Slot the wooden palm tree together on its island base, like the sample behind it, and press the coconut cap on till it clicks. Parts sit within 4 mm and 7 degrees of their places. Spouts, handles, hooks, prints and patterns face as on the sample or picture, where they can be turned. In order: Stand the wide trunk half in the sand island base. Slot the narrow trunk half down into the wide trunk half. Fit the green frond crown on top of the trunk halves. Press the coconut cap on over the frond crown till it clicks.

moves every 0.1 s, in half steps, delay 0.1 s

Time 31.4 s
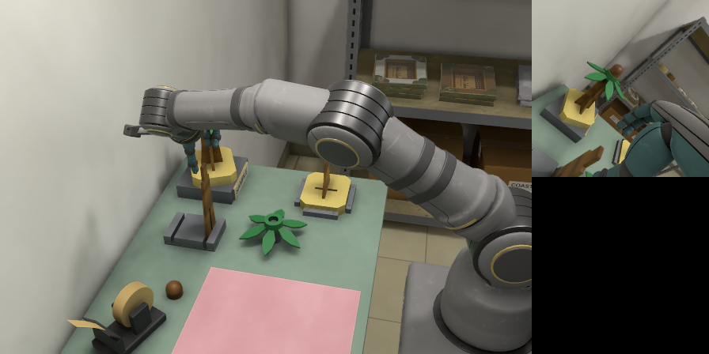C536 R468654479504599515536484592060t512503604i518576605m503575605e525595406

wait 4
R501498502
hold
R501498504
hold
hold
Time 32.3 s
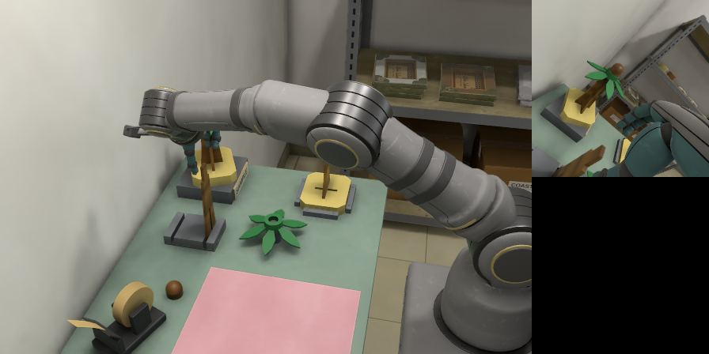C536 R468654479504599515536484592060t512503604i518576605m503575605e525595406

hold
R500502500t500502500i500499500m500499500
R500518500t500507500i500494500m500494500
R500536500499502498500t500512500i500488500m500488500
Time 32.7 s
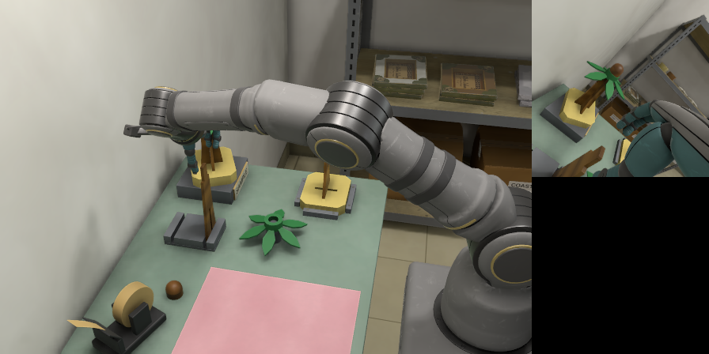C536 R468655480504599515536484592052t512508604i518572605m503572605e525595406

R500560500t500512500i500488500m500488500
R500576500t500511500i500489500m500489500
R500580500500500500500t500502500i500499500m501500500
R502576499i500498500m500499500
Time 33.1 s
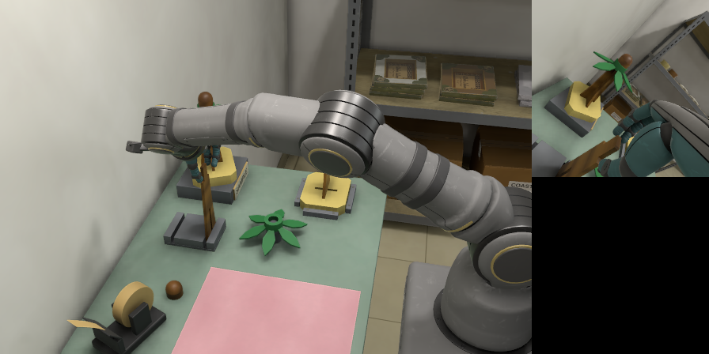C536 R468665479505599515536484592031t512518604i518561605m503561605e522600406

R502562499t500499500
R502546499t500502500i500497500m500498500
R500528500
Rm500499500
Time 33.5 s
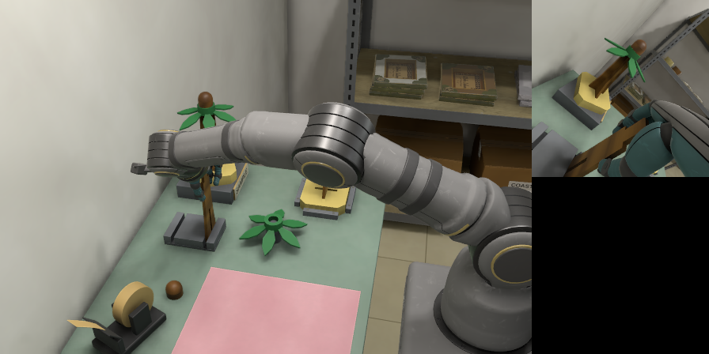C536 R468674479505599515536484592032t512517605i518561606m504561605e520603406

Rt501503500i500497500m500499500
Rm500499500
Ri500497499
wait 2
R501486502
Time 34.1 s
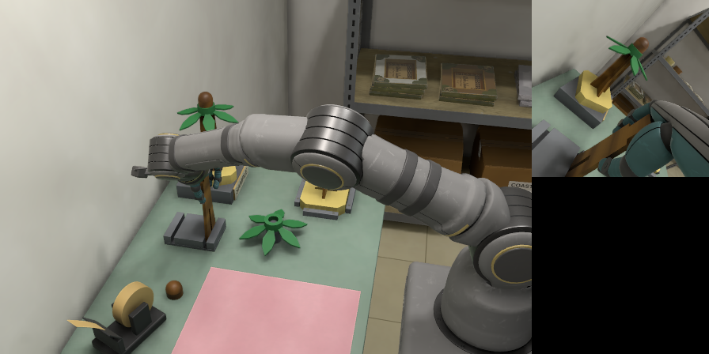C536 R468674479504599515536484592031t513517605i518561605m504560605e520603406

R501468502500498500500
R506446504500492500500
R516428509500482500500
R547416526500464500500
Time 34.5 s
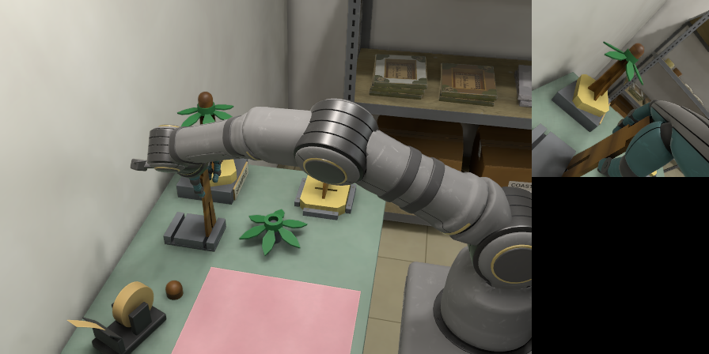C536 R469668480504599515533484593031t513517605i518561605m504560605e522599406

R581410544500446500500
R609408557498430501500
R620412560498420501500
R617422557498420501500
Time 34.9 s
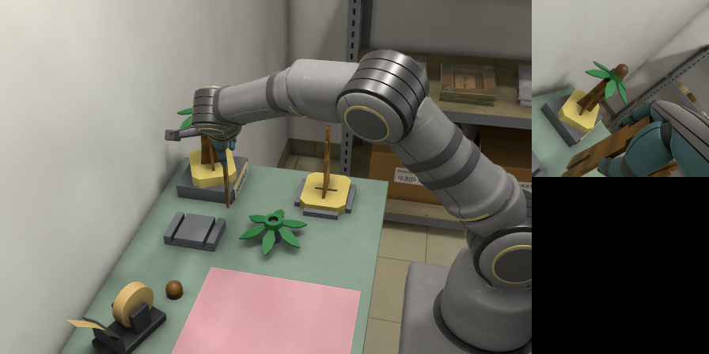C536 R483653488498599515499485599031t513517605i518561605m504560605e540580405

R606430550500422500500
R594436546500428500500
R583440543502436499500
R574442542502442499500
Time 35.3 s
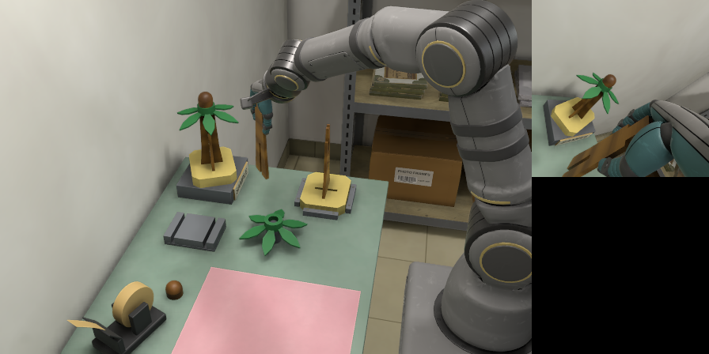C536 R501642496492599511456486589031t513517605i518561605m504560605e561571410

R571446541502446499500
R577442545502442499500
R588434552501434502500
R598428557501426504500e536508549
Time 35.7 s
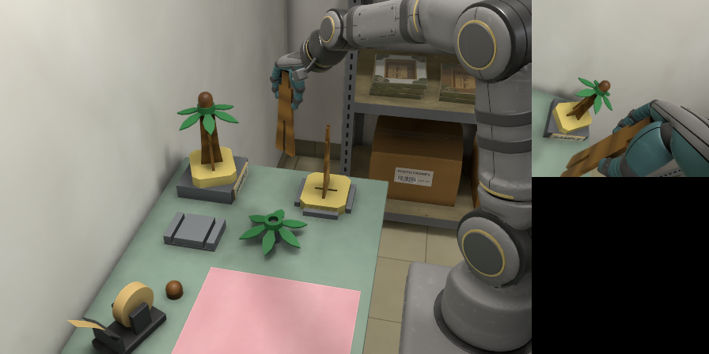C536 R512634502490599509434487574031t513517605i518561605m504560605e569570413

R603426559501424504500
R598440555503432503500
R573478540503448501500
R541510522501464502500
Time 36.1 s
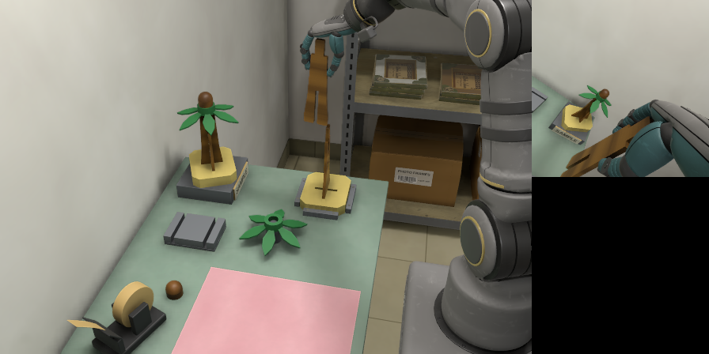C536 R527624510486599505411485544031t513517605i518561605m504560605e574573423

R518520509
hold
hold
hold
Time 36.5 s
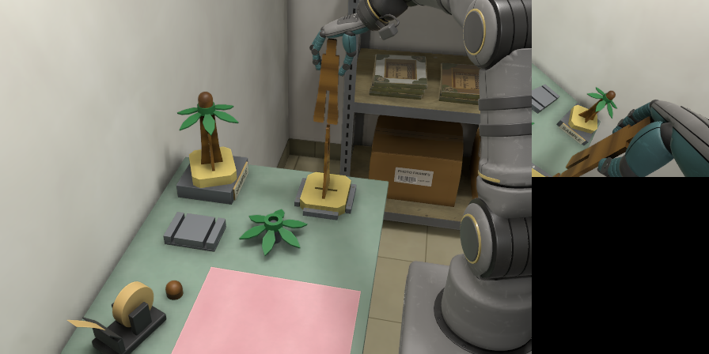C536 R529627511485599504408485536031t513517605i518561605m504560605e574575427

hold
hold
hold
hold
